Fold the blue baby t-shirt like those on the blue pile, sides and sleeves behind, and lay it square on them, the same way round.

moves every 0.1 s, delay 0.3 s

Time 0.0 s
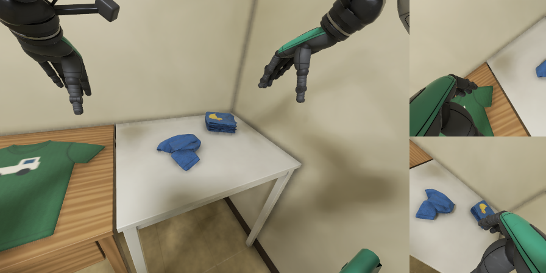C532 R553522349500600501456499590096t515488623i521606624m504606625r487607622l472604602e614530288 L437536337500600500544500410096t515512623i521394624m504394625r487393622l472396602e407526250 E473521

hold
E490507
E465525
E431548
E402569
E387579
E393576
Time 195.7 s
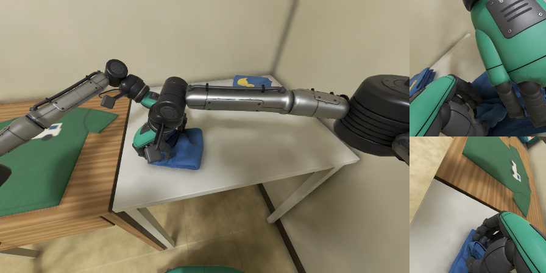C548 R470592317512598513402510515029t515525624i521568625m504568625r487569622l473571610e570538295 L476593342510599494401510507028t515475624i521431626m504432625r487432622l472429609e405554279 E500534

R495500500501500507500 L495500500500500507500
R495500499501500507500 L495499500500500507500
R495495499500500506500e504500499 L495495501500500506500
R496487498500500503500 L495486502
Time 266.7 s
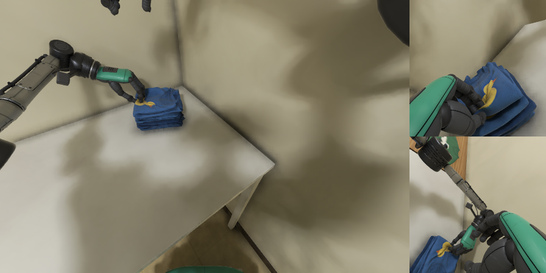C547 R469511345497595530401501489042t515518624i521576626m504576626r487576622l472578610e551498287 L442581370528596506407529479003t515460623i521441625m504443625r487448622l472446609e409549284 E500534

L497500499t499511501i500493500m500491500r500491500l500491500
L498500499t500504500i500497500m500498500r500496500l500496500
L498500499t500507500i500492500m500494500r500493500l501492500
L498500499t500501500i500498500m500499500r500497500l501497500
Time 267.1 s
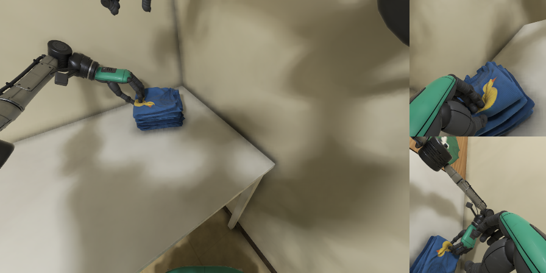C547 R469511345497595530401501489042t515518624i521576626m504576626r487576622l472578610e551498287 L441581370528596506407529479017t515469625i521437625m504437625r487438622l472436609e409549283 E500534

L498500499t500506500i500494500m500493500r500493500l500493500
L498499499t500506500i500496500r500494500l500495500
L498495500t500505500i500496500
L499490500l500498500
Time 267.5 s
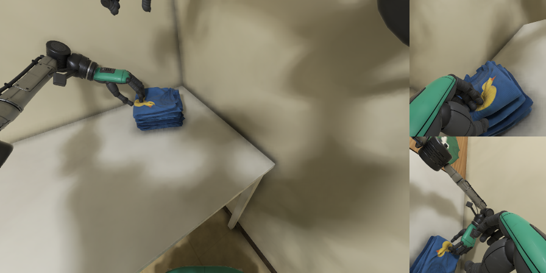C547 R469511345497595530401501489042t515518624i521576626m504576626r487576622l472578610e551498287 L440581370528596506407529479024t515473624i521433625m504433625r487433621l473431609e408549283 E500534

L500488500
L500487499
L500487499
L500487500
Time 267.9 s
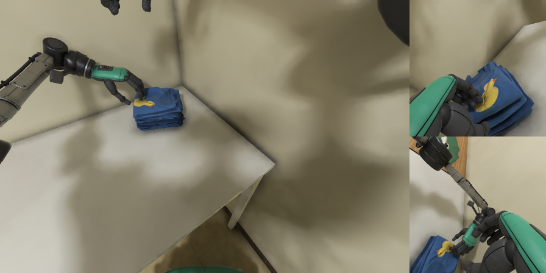C547 R469511345497595530401501489042t515518624i521576626m504576626r487576622l472578610e551498287 L440578370528596506407529479033t515477624i521429625m504429625r487428622l472426609e408548283 E500534

L498485501500499501500
L495483501501497502500
L493482501501496503500
L493482501501496503500
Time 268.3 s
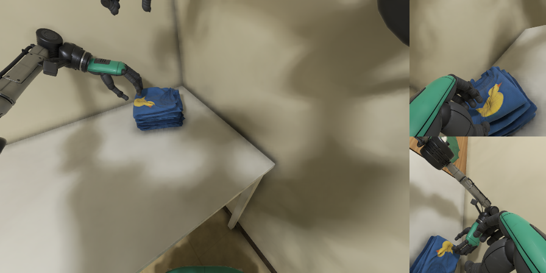C547 R469511345497595530401501489042t515518624i521576626m504576626r487576622l472578610e551498287 L439573370528596506407529479033t515478624i521429625m504429625r487428622l472426609e408545284 E500534

L494482501501496503500
L493482501501496503500
L493482502502496502500
L494482502502496502500
